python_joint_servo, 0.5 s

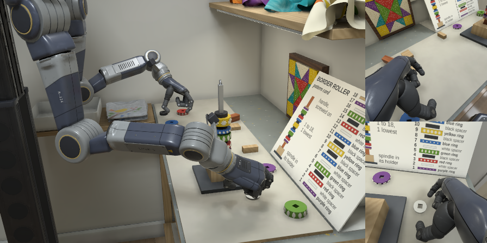R joints 36 16 -9 75 37 -61 -12, 536 -312 45, 12 45 -88, 97 -26 0, 39, tips 15 10 115, 15 83 116, 6 44 74, -10 40 66, -21 39 60. L joints 87 9 -68 97 51 -82 -26, 419 197 87, -14 -45 -88, -95 31 -1, 39, tips 15 -10 115, 15 -84 116, 6 -44 74, -10 -40 66, -22 -39 59. Torso joints 647. Base. Camera 290 -1111 544, 10 93 -35, 99 -13 -5
right.servo_j([0.635, 0.286, -0.162, 1.314, 0.650, -1.061, -0.208])
right.gripper.move(0.039)
right.move_thumb(0.015, 0.010, 0.115)
right.move_index(0.015, 0.083, 0.116)
right.move_middle(0.006, 0.044, 0.074)
right.move_ring(-0.010, 0.040, 0.066)
right.move_little(-0.021, 0.039, 0.060)
left.servo_j([1.519, 0.157, -1.179, 1.688, 0.884, -1.428, -0.455])
left.gripper.move(0.039)
left.move_thumb(0.015, -0.010, 0.115)
left.move_index(0.015, -0.084, 0.116)
left.move_middle(0.006, -0.044, 0.074)
left.move_ring(-0.010, -0.040, 0.066)
left.move_little(-0.022, -0.039, 0.059)
torso.move(0.647)
base.move(0.000, 0.000, 0.000)

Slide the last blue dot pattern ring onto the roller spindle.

right.move_middle(0.006, 0.044, 0.073)
left.servo_j([1.601, 0.306, -1.101, 1.469, 1.054, -1.482, -0.711])
left.move_index(0.015, -0.083, 0.116)
left.move_middle(0.006, -0.044, 0.073)
left.move_little(-0.021, -0.038, 0.059)
